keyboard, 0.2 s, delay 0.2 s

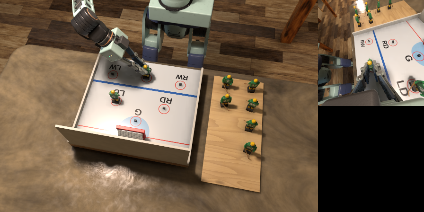R -86 892 608, 60 79 -11, -18 1 -98, 13. Camera 992, -2 90 45, 100 3 0

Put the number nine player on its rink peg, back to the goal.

> f2 x13
